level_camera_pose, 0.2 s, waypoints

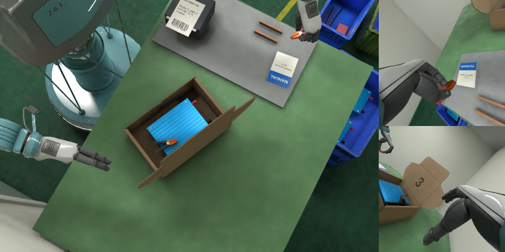R -258 1215 171, 55 82 -18, 78 -58 -25, 96, tips 15 -12 123, 21 105 124, 4 106 126. L 323 1291 553, 0 100 0, -43 0 90, 12, tips 16 -31 124, 21 -57 125, 4 -59 126. Base. Camera 1408, 0 98 21, 100 0 0
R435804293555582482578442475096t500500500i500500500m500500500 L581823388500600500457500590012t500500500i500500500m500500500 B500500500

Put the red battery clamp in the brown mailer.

L571818383500600500457500591000t501485496i499509497m500506497
